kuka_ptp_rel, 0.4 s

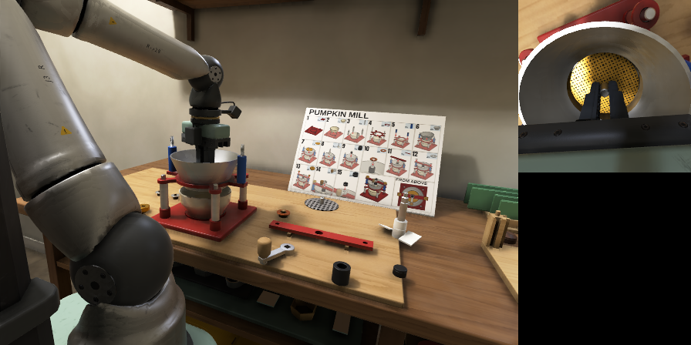R joints -103 34 -111 125 34 72 -8, 361 91 927, 0 0 -100, -26 -97 0, 11. Torso joints 358. Base. Camera -199 -274 1117, 89 37 -26, 39 -92 5

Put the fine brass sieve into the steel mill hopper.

PTP_REL {A1 -0.05, A2 0.13, A3 0.08, A4 0.19, A5 0.09, A6 -0.32, A7 -0.02}
GRIP(25.9)
